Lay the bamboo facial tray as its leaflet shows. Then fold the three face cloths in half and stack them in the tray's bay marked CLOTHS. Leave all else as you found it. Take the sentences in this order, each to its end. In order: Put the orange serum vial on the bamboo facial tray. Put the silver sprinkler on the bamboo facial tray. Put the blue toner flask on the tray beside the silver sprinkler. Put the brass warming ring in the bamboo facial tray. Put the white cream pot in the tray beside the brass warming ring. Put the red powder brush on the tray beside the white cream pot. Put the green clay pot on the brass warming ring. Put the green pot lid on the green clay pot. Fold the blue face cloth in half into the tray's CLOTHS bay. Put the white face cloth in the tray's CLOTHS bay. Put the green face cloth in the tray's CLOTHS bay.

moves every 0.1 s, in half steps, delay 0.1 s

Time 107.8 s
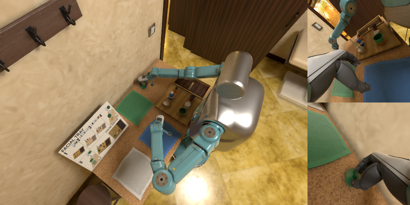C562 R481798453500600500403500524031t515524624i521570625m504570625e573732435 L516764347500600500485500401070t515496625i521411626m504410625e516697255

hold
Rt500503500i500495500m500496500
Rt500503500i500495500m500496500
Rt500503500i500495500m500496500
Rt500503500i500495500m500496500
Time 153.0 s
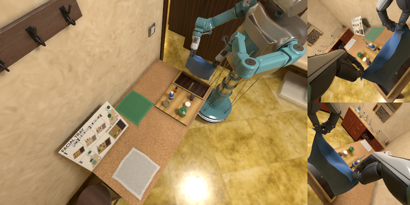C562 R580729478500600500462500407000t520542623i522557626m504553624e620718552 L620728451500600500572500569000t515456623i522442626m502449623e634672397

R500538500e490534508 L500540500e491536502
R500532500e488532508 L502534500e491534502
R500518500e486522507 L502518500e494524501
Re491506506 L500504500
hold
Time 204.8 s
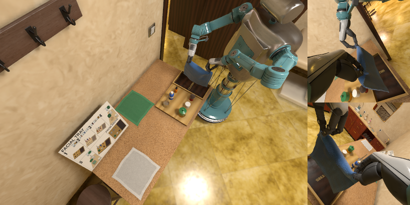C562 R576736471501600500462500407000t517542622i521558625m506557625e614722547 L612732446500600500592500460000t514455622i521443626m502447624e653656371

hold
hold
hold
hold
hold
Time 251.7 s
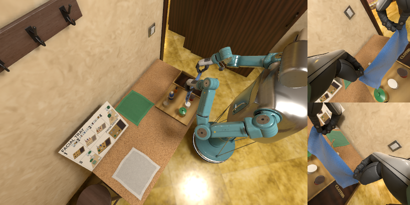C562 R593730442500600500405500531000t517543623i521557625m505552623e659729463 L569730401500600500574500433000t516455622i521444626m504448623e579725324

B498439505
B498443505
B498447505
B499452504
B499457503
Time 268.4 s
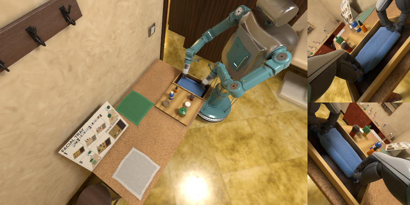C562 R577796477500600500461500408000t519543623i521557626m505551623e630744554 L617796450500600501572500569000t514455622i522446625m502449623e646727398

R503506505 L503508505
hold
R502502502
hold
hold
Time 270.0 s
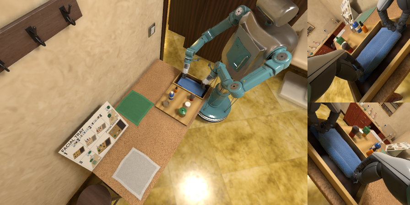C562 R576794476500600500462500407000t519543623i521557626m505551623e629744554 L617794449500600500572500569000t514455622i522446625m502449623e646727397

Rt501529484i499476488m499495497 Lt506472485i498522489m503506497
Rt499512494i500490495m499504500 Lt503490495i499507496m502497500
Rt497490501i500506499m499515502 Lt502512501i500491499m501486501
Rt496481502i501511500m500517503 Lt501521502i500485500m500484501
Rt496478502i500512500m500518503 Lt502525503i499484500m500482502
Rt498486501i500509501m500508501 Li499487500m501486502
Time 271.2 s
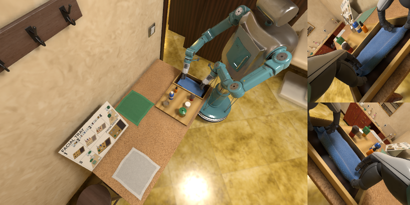C562 R576794476500600500462500407030t515524624i521569625m504569626e629744554 L617794449500600500572500569035t515476624i521426625m505426625e646727397

Li499505500m500502500
Li499505500m500502500
R500498500 Lm500502501
R500496500 L502496502498500502500i500504500
R502494502 L504494503m500501501
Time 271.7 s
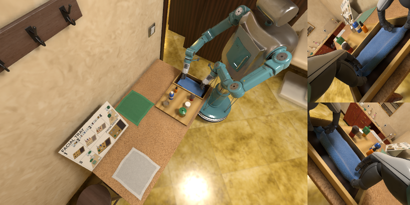C562 R576794476500600500462500407030t515524624i521569625m504569626e629744554 L617794449500600500572500569030t515476624i521431626m504430626e646727397

R503490507 L505492505
R505486507t500499500i500501500m500501500 L505488505t500501500i500501499m500499500
R503480507 L505482505i500500499m500498500
R503476507t500498500i500502500m500503500 L503478505t500502500i500499499m500497500
R501470504t500498500i500502500m500502500 L504472503t500502500i500497500m500496500
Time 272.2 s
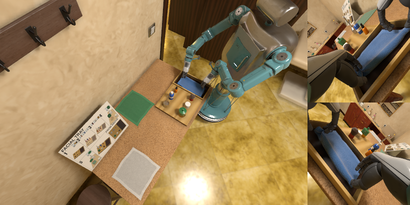C562 R577790478500600500462500407032t515523624i521570625m504570626e629743557 L618790450499600500572501569031t515477624i521431625m504430626e646726398

R502468502t500498500i500502500m500502500 L504468503t500502500i500496500m500496500e490484498
R500468502t500498500i500502500m500502500 L502470500t500502500i500496500m500496499
R500472502t500498500i500502500 L502472500t500502500i500497500
R500478502t500498500 L502476500t500502500m500499500
R502482500i500502500m500501500 L500482502t500502500
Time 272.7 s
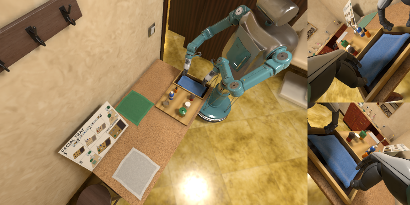C562 R577782479500600500462500407037t515521624i521573625m504573626e628741558 L619782451499600500572501569038t515479624i521427625m504425625e644723397

R500486500i500501500 L500486502
R500488502 L500490500
R500494502 L500494500
hold
hold
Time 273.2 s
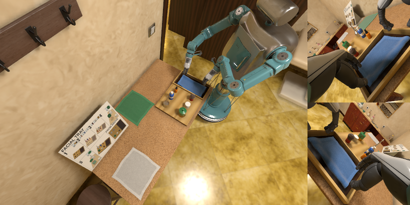C562 R577779479500600500462500407039t515520624i521574625m504574626e627741559 L619779451499600499572501569039t515480624i521427625m504425625e643722397

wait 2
R500492500500502500500 L500494498500502498500e495488497
R502482498502504500500 L499484494500504498500e487474491
R504472499502508500500 L494472491500506500500e482462486
R506464499500510498500 L492464488500508500500e481450484
R504454501500512500500 L493454486500512500500e478432479
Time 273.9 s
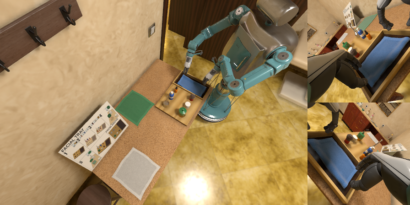C562 R578775479500600501458501409039t515520624i521574625m504574626e626740559 L618775449500600500575500566039t515480624i521427625m504425625e640715395

R506448499500514500500 L491446484500514500500e479422475
R508446502500518500500 L486444479500518498500e490428467
R510446502500522500500 L482448478500522498500e502440460
R511458506500526500500 L479458475500526500500
R513470509500530500500 L474468476500530500500
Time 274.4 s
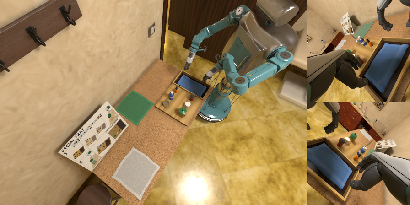C562 R580761479500600500444500417039t515520624i521574625m504574626e625739558 L615762444500600500585500553039t515480624i521427625m504425625e639697385

R514476509500530500500 L470474476500532500500
R515476507500530500500 L470476477500532500500
R515476505500532500500 L470478479500530500500
R516476503500532500500 L470478479500530500500
R516480503500528498500 L471478482500528500500
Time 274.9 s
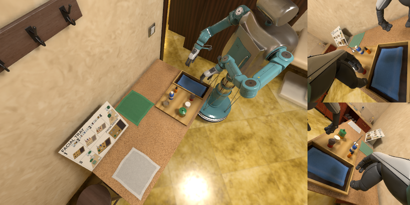C562 R584754481500600500422500437039t515520624i521574625m504574626e627741555 L607755438500600499596500527039t515480624i521427625m504425625e646689374

R514482501502524498500 L474482487502524500500
R510486500502520500500 L478486489502520500500
R508488500500516500500 L481488492500516500500
R506490501500512500500 L487490493500512500500
R504492501500508500500 L491492496500508500500
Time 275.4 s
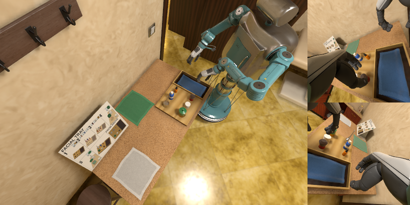C562 R587751481500600500412500453039t515520624i521574625m504574626e627742551 L601751435500600500600500508039t515480624i521427625m504425625e649685370

L495496497500504500500
hold
hold
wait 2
B499502497
B498508489
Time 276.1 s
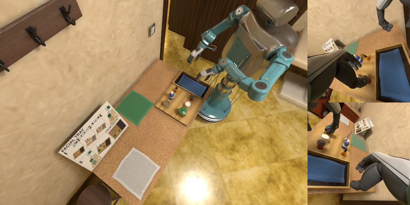C562 R587750482500600500410500456039t515520624i521574625m504574626e627742550 L600750435500600500600500504039t515480624i521427625m504425625e650684369

R502500498 B496516478
B493524466
B491531455
B490537446
B489542438
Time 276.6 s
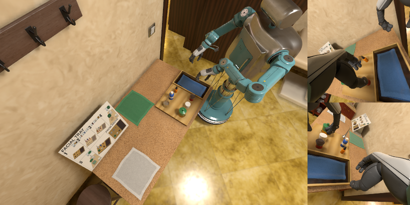C562 R594750484500600500406500467039t515520624i521574625m504574626e644742547 L600750436500600500600500492039t515480624i521427625m504425625e641684364

B488547432
B487550427
B487552425
B487553424
B487552425
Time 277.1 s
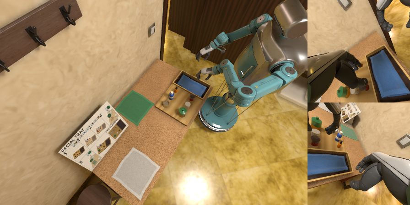C562 R610750487500600500400500494039t515520624i521574625m504574626e675742533 L602750439500600500594500465039t515480624i521427625m504425625e621684358

B488549429
B489545434
B490541440
B491535448
B492528458
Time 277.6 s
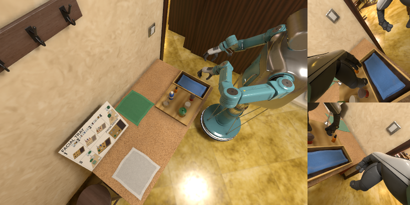C562 R623750486500600500402500518039t515520624i521574625m504574626e695742518 L604750441500600500583500444039t515480624i521427625m504425625e606684358

B494521469
B496514480
B498506492
R500500502 B500503499
L502500502 B500505500
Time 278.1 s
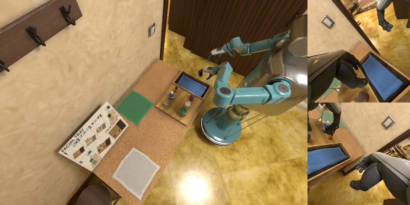C562 R628750484500600500404500528039t515520624i521574625m504574626e703742509 L605750442500600500577500436039t515480624i521427625m504425625e598684359

B500511500
B501516499
B501521499
B501526499
B502531499
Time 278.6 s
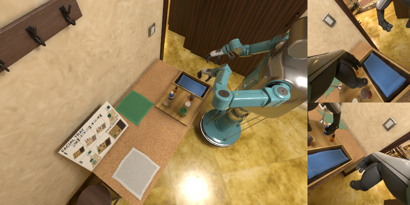C562 R625750479500600500404500528039t515520624i521574625m504574626e700742503 L602750436500600500576500436039t515480624i521427625m504425625e595684354

B502535498
B502539498
B503543498
B503547498
B503550498
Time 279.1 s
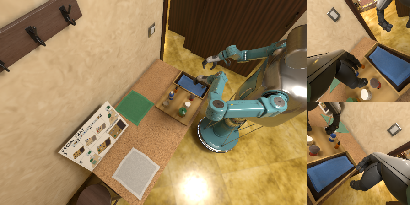C562 R613750460500600500404500529039t515520624i521574625m504574626e687742482 L590750418500600500576500435039t515480624i521427625m504425625e581684333

B503553497
B503557497
B503560497
B504562497
B504565497
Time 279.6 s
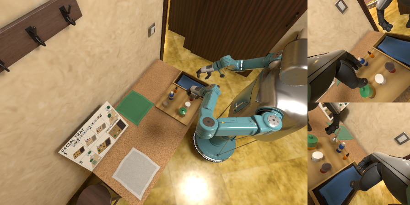C562 R597750434500600500405500530039t515520624i521574625m504574626e671742454 L574750392500600500575500434039t515480624i521427625m504425625e563684307

B504567497
B504569497
B504570497
B504571497
B504572497
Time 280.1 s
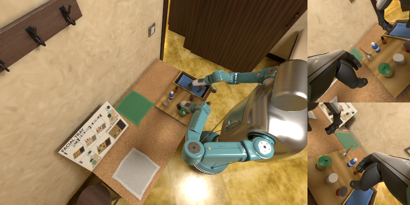C562 R577750403500600500405500531039t515520624i521574625m504574626e651742422 L553750361500600500575500433039t515480624i521427625m504425625e541684276

B504573497
B504573497
B505573497
B505573497
B504572496
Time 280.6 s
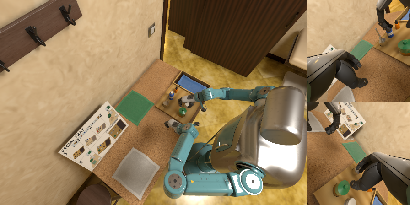C562 R556750370500600500405500532039t515520624i521574625m504574626e629742388 L531750329500600500574500432039t515480624i521427625m504425625e518684243

B504571496
B504569497
B504567497
B504565497
B504563497
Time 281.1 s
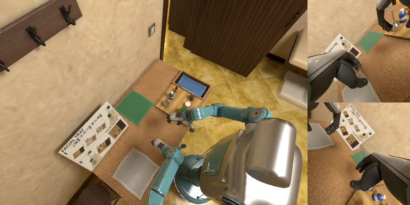C562 R535750339500600500406500533039t515520624i521574625m504574626e609742357 L510750298500600500573500431039t515480624i521427625m504425625e496684213

B503561498
B503558498
B503555497
B503551497
B503548498
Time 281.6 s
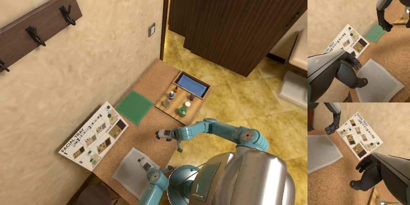C562 R517750313500600500406500534039t515520624i521574625m504574626e592742330 L491750272500600500572500431039t515480624i521427625m504425625e477684188

B503544498
B502540498
B502536499
B502531499
B502527499
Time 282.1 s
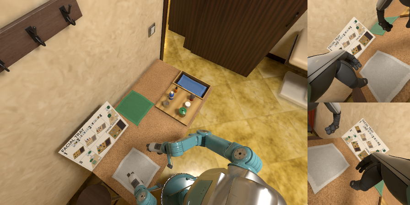C562 R505750297500600500406500535039t515520624i521574625m504574626e582742316 L479750256500600500572500430039t515480624i521427625m504425625e466684174

B501522499
B501518499
B501513499
B500508499
hold
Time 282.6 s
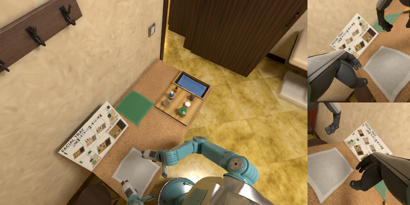C562 R498750287500600500406500535039t515520624i521574625m504574626e575742306 L472750246500600500571500430039t515480624i521427625m504425625e459684164

hold
hold
hold
hold
hold
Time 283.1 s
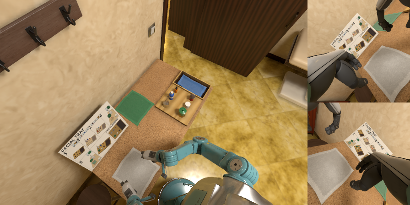C562 R498750287500600500406500535039t515520624i521574625m504574626e575742306 L473750246500600500571500430039t515480624i521427625m504425625e459684164

hold
hold
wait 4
R498506502 L498508502
R495516503 L495516503
R493524505 L493524505
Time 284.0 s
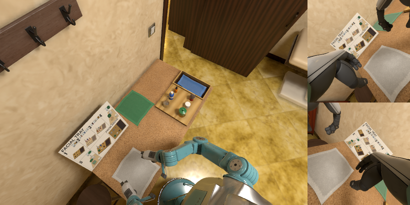C562 R498750287500600500406500535039t515520624i521574625m504574626e575742306 L472751247500600500571500430039t515480624i521427625m504425625e459685164

R493530505 L491530504
R491540506 L487538505
R488548510 L484548507500502500500
R483556511500502500500 L482556509
R483564511 L480562510e504530511
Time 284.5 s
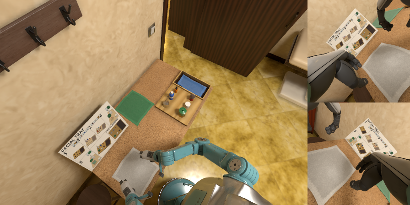C562 R495763290501600500407501536039t515520624i521574625m504574626e580745304 L468763248500600499571499429039t515480624i521427625m504425625e460692166

R483566511 L479566512e505530515
R483566513 L479566512502502500500e507534516
R481566512500502502500 L480566510e508536512
R483566511 L480566510e509536514
R486566509 L484566509
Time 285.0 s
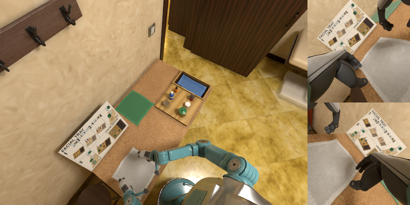C562 R490781293500600500407501537039t515520624i521574625m504574626e582747301 L463781251500600500570500429039t515480624i521427625m504425625e461701170

R488566508 L488564508
R493562505 L491560502
R495554503 L496554501
R498544502 L498544502
R500536500 L498536502e508518510
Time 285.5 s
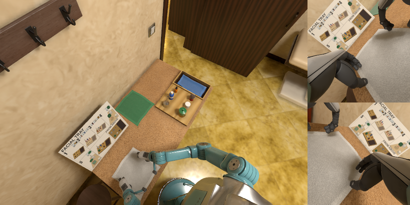C562 R488796294500600500407500537039t515520624i521574625m504574626e583749298 L461796253500600500570500429039t515480624i521427625m504425625e465711173

R500526500 L500528500e505510507
R500518500 L500520498
R500510500 L500510500
hold
hold
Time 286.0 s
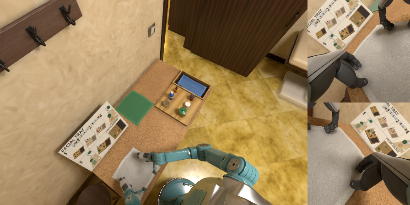C562 R488800294500600500407500537039t515520624i521574625m504574626e583750297 L461800253500600500570500429039t515480624i521427625m504425625e466713174

hold
R500500500 L500502500
R500504500 L500504500
R500506500 L500506500
R500508500 L500506500
R500508500 Li500499501
R500508500t501499500m500501500 L500506500
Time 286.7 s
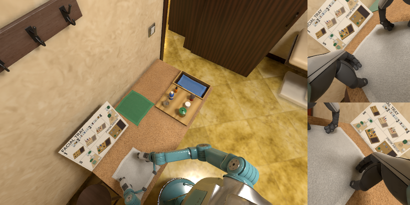C562 R488801294500600500407500537039t515520624i521574625m504574625e583750297 L461801253500600500570500429039t515481624i521427625m504426625e466713174

hold
R502508500 Li500498500
Ri500501500
Rt501500501 Li500497500
Rm500502500
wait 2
Rt501502500i500498500m500499501 Lt501497500i500500501m500502500
Rt501506499i500497500m500499500 Lt501490498i500505499m500503499
Rt501515497i500491499m500496500 Lt502478495i500513497m500507498
R500506500t502524494i499485497m500493498 L500508498t503471492i499518495m500510497
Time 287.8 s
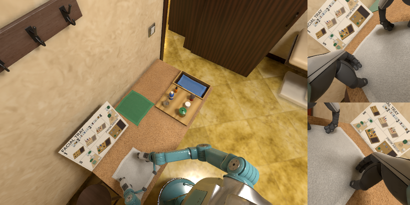C562 R488801294500600500407500537038t515520625i521574625m504574625e583750297 L460801253500600500570500429034t515477624i521428625m504427625e466713174

Rt503528492i499483496m500491498 Lt502474492i499518495m500510498
R502506498t503526490i499482494m500489497 Li499513496m500509498
Rt501512496i500490497m500493499 L502504498t500495499i500506499m500507499
R504506501t500501500i500495499m500497500 L502506498t499502501i500503500m500503500
Rt499497502i500497500m500500501 L500506498t499505503i501501501m500500502
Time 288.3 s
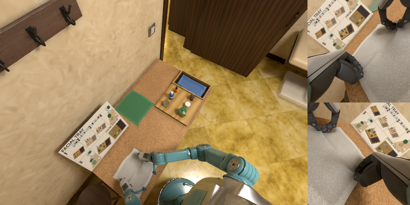C562 R488802294500600500407500537004t517544619i521562623m504564623e583750296 L461802253500600500570500429001t517455619i520441622m504438622e466714175

R502508500t499495503i500498500m500500501 Lt499506503m500500502
Rt499494503i500499500 Lt499506503i500499501
Rt499493503i500501501m500501501 L502508498t499506502i500497501m500499501
Rt499490502i500504501m500502501 Lt499510502i500494501m500496501
Rt499488503i500505502m500503502 Lt499512502i501492502m500495501
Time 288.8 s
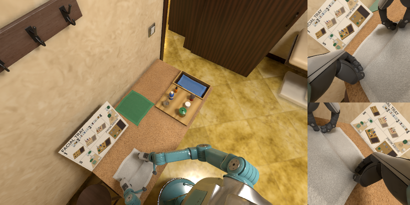C562 R488802294499600500407499537009t516538622i521561624m504564624e583750296 L460802253500600500570501429006t516461622i521442623m504439624e466714175

Rt499489502i501506502 Lt499512502i501491502m500494502
Rt499489502i501506502m500504502 L500506498t499512502i501491502m500494502
R502508500t500494501i500502501m500501501 Lt499506502i500493502m500496502
Lt500498501i500499501m500499501
Rt500496501m500501501 Lt501490498i500504499m500502500
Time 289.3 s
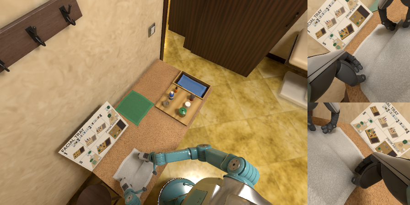C562 R488801294499600500407499537018t515530624i521564625m504564624e583750296 L461801253500600500570500429017t515469623i521437624m504436624e466714174

R502508502i500502501m500501502 L498506498t502483495i500509497m500504499
Rt500499501i500499500m500499501 Lt502479493i499512496m500506498
Rt500505499i500496499m500499500 Lt503476489i499515494m500508497
Rt502520494i500487496m500495498 L500504498t502483492i499512496m500507498
R504508501t504532487i499479492m500490496 L500506498t502485494
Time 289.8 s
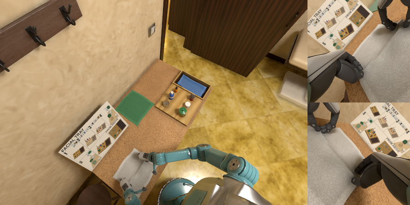C562 R488801294499600500407500537013t515533623i521561625m504562625e583750297 L461802253500600500570500429000t516456620i521442623m504442622e466714174

Rt503527488i499482492 Lt501489496i500510497m500503500
Rt502518493i499486495m500494498 Lt501493497i500508498m500501500
Rt501513495i499489496m501496499 Lt500497499i500506499m500501501
R502508502t501509497i500492497m501497499 L500508498t500500501i500503500m500500501
Rt500505499i500494499m500498500 Lt500502501i500501500m500499501
Rt500502500i500496499m500499500 Lt499502501
R502510500t500503499i499495499 L500506498t499502501m500499501
Rt500510497i499491497m500496499 Lt499503501i500500501
